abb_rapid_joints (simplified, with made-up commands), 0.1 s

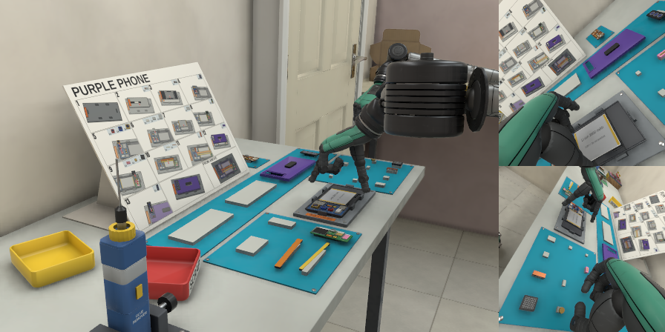R joints 64 55 -45 74 100 -83 -63, 552 -317 926, 0 -1 -100, 28 96 -1, 7, tips 17 31 106, 18 63 108, 6 43 74, -10 40 66, -22 39 60. L joints 96 22 -99 98 49 -75 86, 539 -17 898, 1 1 -100, -100 -2 -1, 71, tips 15 12 123, 15 -105 124, 7 -44 75, -10 -40 66, -21 -39 59. Torso joints 241. Base. Camera 216 945 1263, 46 -83 -31, -87 -49 1
T_ROB_R: MoveAbsJ [64.3,55.0,-45.5,74.1,100.4,-83.4,-63.0], v10, fine, tool0;
T_ROB_R: g_MoveTo 6.7;
T_ROB_R: Set_thumb [17.4,31.3,106.3];
T_ROB_R: Set_index [17.8,62.5,107.7];
T_ROB_R: Set_middle [6.4,43.4,74.1];
T_ROB_R: Set_ring [-9.6,40.3,65.7];
T_ROB_R: Set_little [-21.7,39.0,59.7];
T_ROB_L: MoveAbsJ [96.0,21.5,-99.2,97.8,49.4,-75.5,85.8], v10, fine, tool0;
T_ROB_L: g_MoveTo 71.5;
T_ROB_L: Set_thumb [15.4,12.0,123.1];
T_ROB_L: Set_index [15.4,-105.3,123.8];
T_ROB_L: Set_middle [6.5,-43.5,75.2];
T_ROB_L: Set_ring [-9.8,-40.2,65.7];
T_ROB_L: Set_little [-21.5,-39.3,59.4];
Set_torso [241.4];
Set_base [0.0,0.0,0.0];

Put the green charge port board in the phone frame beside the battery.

T_ROB_R: g_MoveTo 6.5;
T_ROB_R: Set_thumb [17.4,31.1,106.4];
T_ROB_R: Set_index [18.0,62.2,108.1];
T_ROB_R: Set_middle [6.4,43.2,74.7];
T_ROB_R: Set_ring [-9.6,40.4,65.7];
T_ROB_R: Set_little [-21.6,39.0,59.8];
T_ROB_L: MoveAbsJ [96.1,22.2,-99.1,98.5,49.4,-75.6,85.7], v30, fine, tool0;
T_ROB_L: g_MoveTo 56.0;
T_ROB_L: Set_thumb [15.5,0.2,124.2];
T_ROB_L: Set_index [15.4,-93.7,125.0];
T_ROB_L: Set_middle [6.6,-43.6,74.8];
T_ROB_L: Set_ring [-9.9,-40.1,65.8];
T_ROB_L: Set_little [-21.3,-39.4,59.5];
